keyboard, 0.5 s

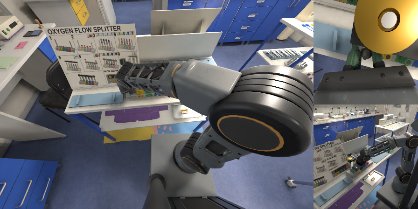R -144 424 356, -24 87 43, 87 0 49, 26. Base. Camera 495, 0 86 52, 100 0 0

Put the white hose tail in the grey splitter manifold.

> f6 w2 i1 j1 x10
